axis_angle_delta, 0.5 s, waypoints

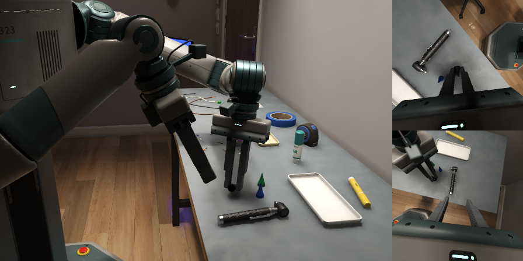R 640 8 161, 27 34 -90, 78 -63 0, 56. L 609 185 32, 1 -15 -99, -98 -21 2, 18. Camera 976 -477 467, -55 75 -37, 81 59 1

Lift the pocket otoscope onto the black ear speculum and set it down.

right position: 2.2 7.1 -5.0
left position: 2.3 1.7 5.4; rotation: -0.38 0.51 0.78 20.9; gripper: 0.0
